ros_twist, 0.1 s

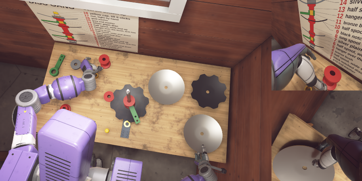R 291 -581 40, 91 1 -42, -42 0 -91, 15, tips 15 39 124, 24 68 126, 6 69 126, -10 40 66. L 662 112 134, 50 -28 -82, -50 -87 -1, 55, tips 15 1 125, 15 -95 125, 7 -43 74, -10 -41 66. Base. Camera 219 -202 1349, 25 4 -97, 17 -99 0

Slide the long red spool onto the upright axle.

right_twist: {linear: {x: 0.000, y: 0.000, z: 0.000}, angular: {x: 0.00, y: 0.00, z: 0.00}}
right_gripper: {position: 0.009}
right_thumb: {thumb_x: 0.000, thumb_y: 0.012, thumb_z: 0.000}
right_index: {index_x: 0.000, index_y: 0.000, index_z: 0.000}
right_middle: {middle_x: 0.000, middle_y: 0.000, middle_z: 0.000}
right_ring: {ring_x: 0.000, ring_y: 0.000, ring_z: 0.000}
left_twist: {linear: {x: 0.000, y: 0.000, z: 0.000}, angular: {x: 0.00, y: 0.00, z: 0.00}}
left_gripper: {position: 0.055}
left_thumb: {thumb_x: 0.000, thumb_y: 0.000, thumb_z: 0.000}
left_index: {index_x: 0.000, index_y: 0.000, index_z: 0.000}
left_middle: {middle_x: 0.000, middle_y: 0.000, middle_z: 0.000}
left_ring: {ring_x: 0.000, ring_y: 0.000, ring_z: 0.000}
cmd_vel: {linear: {x: 0.000, y: 0.000}, angular: {z: 0.00}}
